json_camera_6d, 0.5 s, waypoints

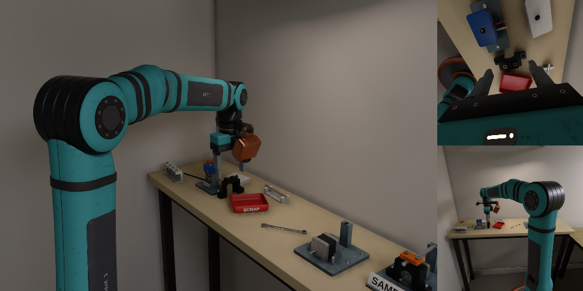R 36 74 1219, 3 95 31, 84 -19 51, 76. Camera 526, -1 -95 -31
{"arm": {"position": [0.036, 0.074, 1.219], "rotation": [-0.549, -0.246, 0.799, 0.835, -0.192, 0.515], "gripper": 0.076}}

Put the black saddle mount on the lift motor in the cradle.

{"arm": {"position": [0.037, 0.112, 1.232], "rotation": [-0.547, -0.250, 0.799, 0.837, -0.180, 0.517], "gripper": 0.076}}
